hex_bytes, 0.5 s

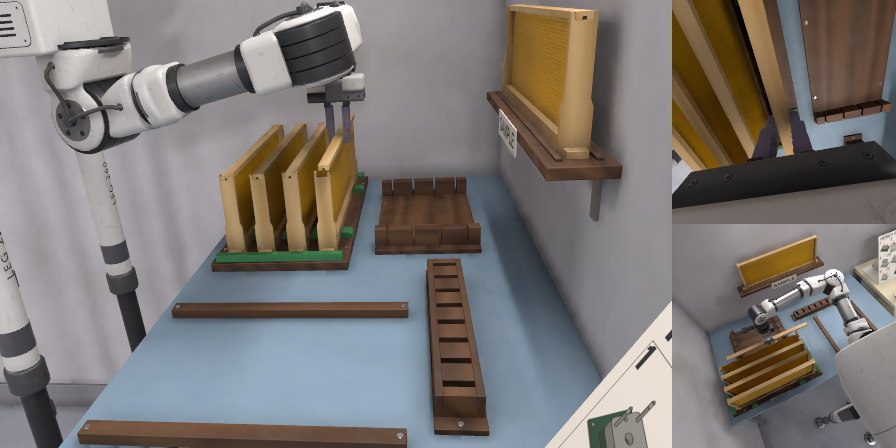R -12 256 1138, -1 100 -1, 99 1 -12, 18. Base. Camera 458, -3 36 93, 100 7 0

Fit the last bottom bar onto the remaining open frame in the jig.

AAE7608A8800800800FFE800800800
